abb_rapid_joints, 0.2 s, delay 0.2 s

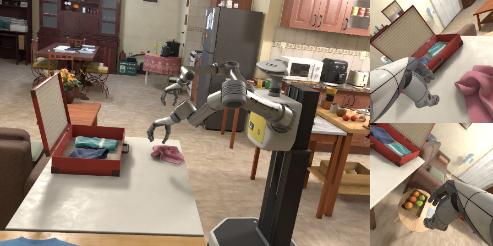R joints 58 110 -62 103 -84 47 -160, 536 -518 192, 0 0 -100, 99 -11 0, 44, tips 14 21 134, 25 81 135, 7 81 135, -11 81 131. L joints 107 49 -114 115 43 -44 98, 674 35 134, 10 -3 -99, -94 33 -11, 44, tips 14 -21 134, 25 -81 135, 7 -81 135, -11 -81 131. Torso joints 604. Base. Camera 942 1751 762, -22 -93 -29, -97 19 11
T_ROB_R: MoveAbsJ [57.8,110.1,-62.1,102.5,-84.4,47.1,-160.1], vmax, fine, tool0;
T_ROB_R: g_MoveTo 43.6;
T_ROB_R: Set_thumb [13.7,21.0,133.9];
T_ROB_R: Set_index [25.0,80.9,135.3];
T_ROB_R: Set_middle [6.9,80.6,135.3];
T_ROB_R: Set_ring [-11.1,81.0,131.2];
T_ROB_L: MoveAbsJ [106.7,48.9,-114.1,115.0,43.2,-43.8,98.0], vmax, fine, tool0;
T_ROB_L: g_MoveTo 43.8;
T_ROB_L: Set_thumb [13.7,-20.8,133.9];
T_ROB_L: Set_index [24.8,-81.0,135.4];
T_ROB_L: Set_middle [6.5,-80.6,135.2];
T_ROB_L: Set_ring [-11.4,-81.5,131.3];
Set_torso [604.4];
Set_base [0.0,0.0,0.0];

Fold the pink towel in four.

T_ROB_R: MoveAbsJ [57.8,110.1,-62.1,102.5,-84.5,47.1,-160.1], vmax, fine, tool0;
T_ROB_R: g_MoveTo 43.2;
T_ROB_R: Set_thumb [14.0,20.8,133.9];
T_ROB_R: Set_index [25.0,81.0,135.3];
T_ROB_R: Set_middle [6.8,80.0,135.2];
T_ROB_R: Set_ring [-11.1,81.6,131.2];
T_ROB_L: MoveAbsJ [105.5,50.4,-115.3,123.4,39.3,-41.0,94.9], vmax, fine, tool0;
T_ROB_L: g_MoveTo 43.6;
T_ROB_L: Set_thumb [13.9,-20.2,134.0];
T_ROB_L: Set_middle [6.5,-79.8,135.2];
T_ROB_L: Set_ring [-11.3,-82.0,131.3];
